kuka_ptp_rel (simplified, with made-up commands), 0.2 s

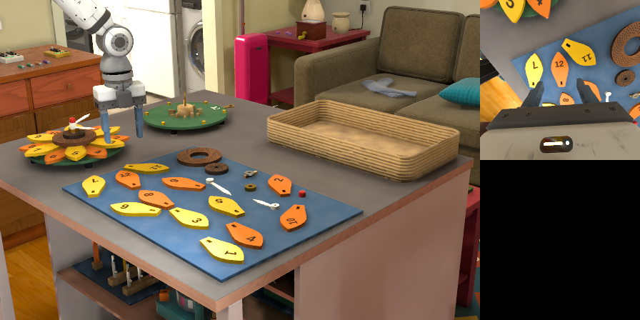R joints 22 24 116 -1 40 -88, 490 -176 124, 0 -1 -100, 92 -40 0, 66. Torso joints 486. Base. Camera -452 -1345 625, 71 61 -36, 65 -76 -2

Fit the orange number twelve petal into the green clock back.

PTP_REL {A1 -0.36, A2 2.35, A3 0.41, A4 0.00, A5 -2.80, A6 -0.11}
